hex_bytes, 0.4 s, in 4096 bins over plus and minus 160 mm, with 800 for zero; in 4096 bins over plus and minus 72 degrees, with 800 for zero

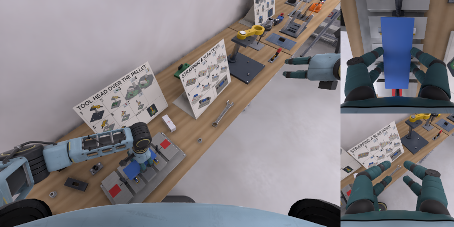R 388 318 376, -7 64 76, 100 0 9, 24, tips 19 -20 131, 19 20 131, -19 20 131, -19 -20 131. L -136 688 181, -15 97 -16, -71 0 71, 49, tips 19 32 131, 19 -33 131, -19 -33 131, -19 32 131. Base. Head 0 57. Camera 1587, 0 84 54, 100 0 0

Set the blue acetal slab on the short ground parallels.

800800800800800800C948008008008008008008008008008008008007D38018C1800800800B1B800800800800800800800800800800800800800800800800800
